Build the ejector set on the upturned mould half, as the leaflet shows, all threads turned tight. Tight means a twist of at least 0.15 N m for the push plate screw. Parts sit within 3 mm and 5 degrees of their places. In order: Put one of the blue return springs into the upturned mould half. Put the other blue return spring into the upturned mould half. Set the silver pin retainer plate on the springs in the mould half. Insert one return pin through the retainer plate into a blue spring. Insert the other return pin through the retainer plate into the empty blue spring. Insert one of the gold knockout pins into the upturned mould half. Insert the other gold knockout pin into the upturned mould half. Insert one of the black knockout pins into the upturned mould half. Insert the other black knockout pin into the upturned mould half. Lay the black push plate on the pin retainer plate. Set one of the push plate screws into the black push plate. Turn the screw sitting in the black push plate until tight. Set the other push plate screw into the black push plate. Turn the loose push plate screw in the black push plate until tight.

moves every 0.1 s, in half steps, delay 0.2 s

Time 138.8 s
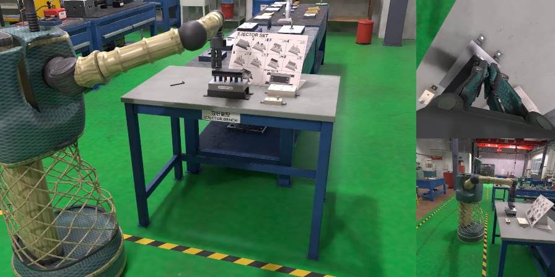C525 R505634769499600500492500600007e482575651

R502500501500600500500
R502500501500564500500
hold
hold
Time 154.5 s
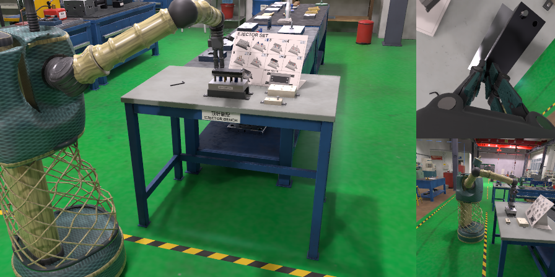C525 R509634769505600499492500400011e473554656

R497498514500398500500
R494500513500396500500
R491500509502396501500
R489500508502398501500
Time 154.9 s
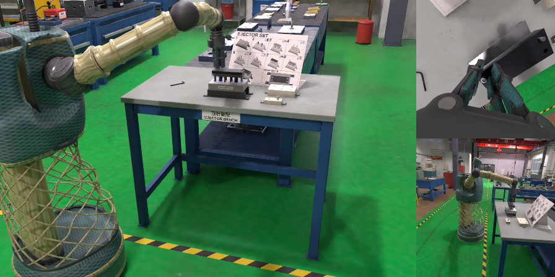C525 R509634771506600502541499409018e475557655

R488500505500398500500
R487500505500398500500
R485498504500398500500
R487500500500398500500
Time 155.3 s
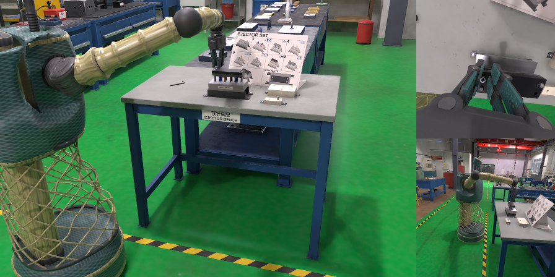C525 R507634772502600505593500464018e477563653

R487500498502396501500
R489500495501396503500
R490498493500398500500
R489500495500412500500e507524499
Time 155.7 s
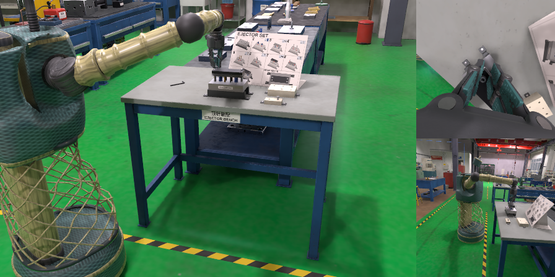C525 R504634772497600506588500548018e480569652

R493500496500450500500
R498500499500484500500
R500498500500498500500
hold
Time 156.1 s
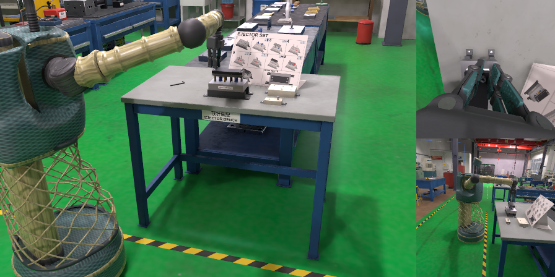C525 R503634771495600503553500585018e481573651

R497500501
R499500502500514500482
R502500505500552500500
R505498507500586500500
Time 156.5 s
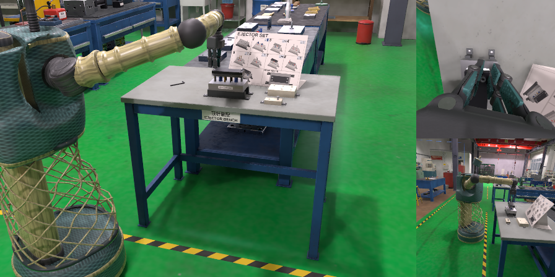C525 R502634771495600503554500584018e481573652

R511498510498600499500
R512498508498602499500
R513498506501602498500
R513498502501604498500
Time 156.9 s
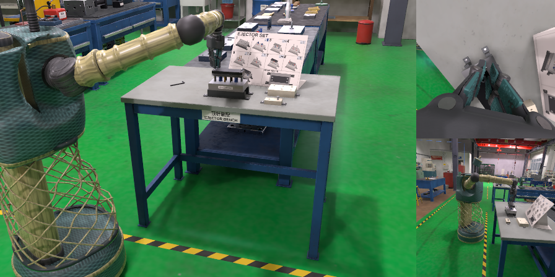C525 R504634772498600505596501528012e479568652

R513498500501602498500
R513498497498602499500
R512498495498604499500e490478506
R508498493499602497500
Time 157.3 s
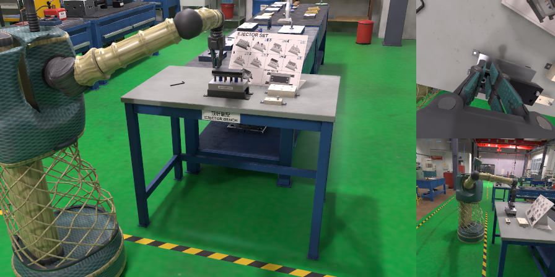C525 R507634772502600506592501461011e478564653

R506498492499602497500
R505498489498602499500
R503498490500602500500
R500498491501584498500
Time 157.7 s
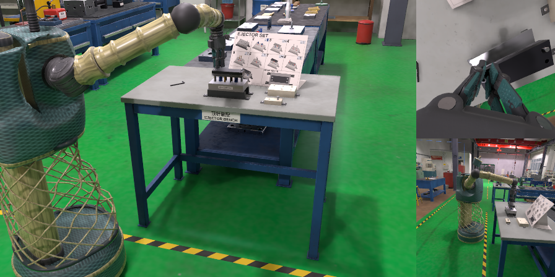C525 R509634770505600502539500408011e475559654

R500496496498544499500
hold
hold
R498500508503456499510
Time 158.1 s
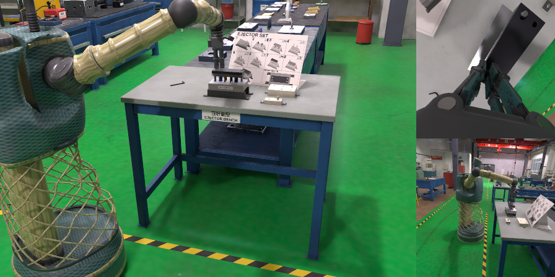C525 R509634769506600499492499400011e473554656

R498502513503414499507
R496502513500396500500
R494502513500396500500
R492500512500398500500
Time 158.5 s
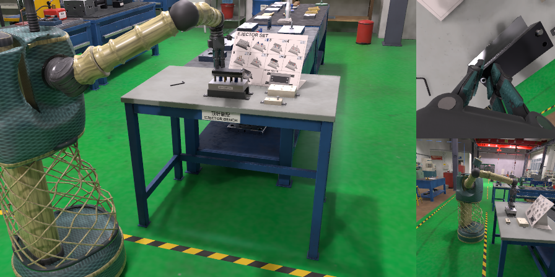C525 R509634770506600502532500405018e474556655

R489500508500398500500
R487498507500398500500
R487500505502398501500
R486500502501396503500
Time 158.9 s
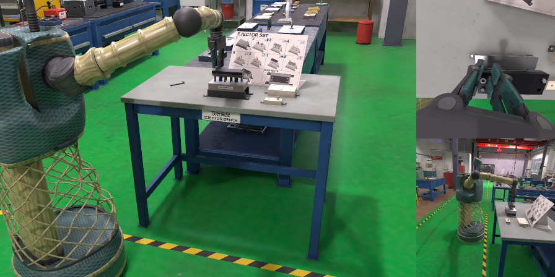C525 R507634772503600505589499455018e477562654

R487500500499396502500
R487498498500398500500
R490500497500422500500
R494498499500462500500
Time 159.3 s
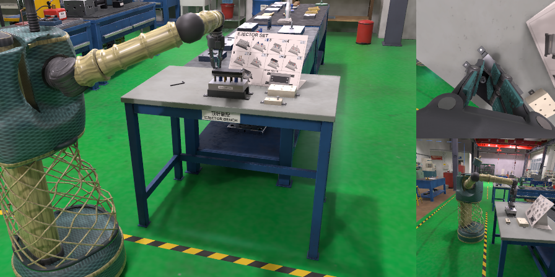C525 R504634772497600505592500539018e479569652

R497500501500490500500
hold
hold
R504498502500544500482
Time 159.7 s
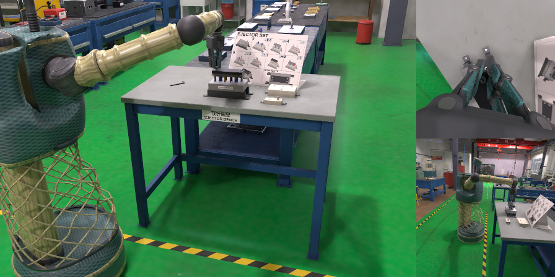C525 R504634772497600505584500554018e480570652

R509498504500586500500e496488500
R512498504501602498500
R513498502499602497500
R513498500498602499500
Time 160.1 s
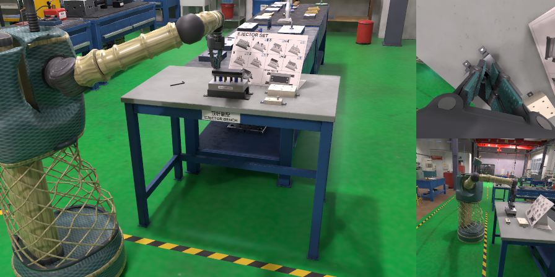C525 R505634772498600506599501516012e479568652

R513496497500604500500
R512496495501604498500
R510496494499602497500
R508496493499598497500
